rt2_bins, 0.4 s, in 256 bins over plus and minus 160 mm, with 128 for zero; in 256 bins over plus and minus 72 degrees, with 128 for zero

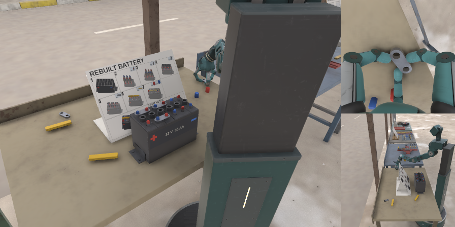R 652 -13 -2, 0 0 -100, -45 -89 0, 33, tips 0 -24 136, 23 13 136, -20 12 136. Base. Camera -609 252 664, 82 -4 -57, -5 -100 1

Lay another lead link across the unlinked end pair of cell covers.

0 128 128 135 128 128 128 228 128 132 126 122 124 125 133 125 125 128 128 128
